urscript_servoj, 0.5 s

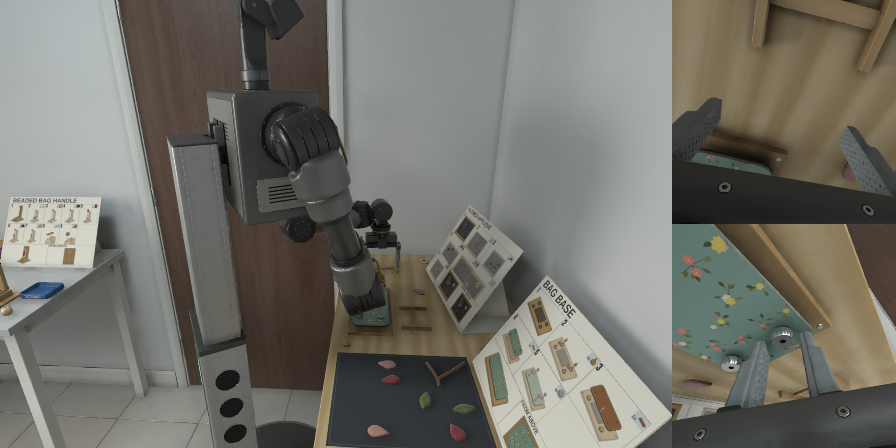R joints 17 3 -69 90 -6 -71 42, 381 96 52, 36 27 -89, -59 81 0, 30. L joints 16 -7 1 83 -21 -101 -93, 503 170 67, -3 -6 -100, 91 -42 0, 110. Torso joints 924. Base. Camera -195 -964 714, 39 85 -34, 91 -42 -2
servoj([0.3022, 0.0480, -1.2028, 1.5702, -0.1111, -1.2400, 0.7246]) # right
rq_move(186) # right
servoj([0.2789, -0.1253, 0.0168, 1.4421, -0.3631, -1.7584, -1.6217]) # left
rq_move(0) # left
set_torso([0.924])
set_base([0.000, 0.000, 0.0000])

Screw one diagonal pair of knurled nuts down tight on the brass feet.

servoj([0.2928, 0.0503, -1.1764, 1.6250, -0.1264, -1.2920, 0.7205]) # right
set_base([0.000, 0.000, 0.0003])
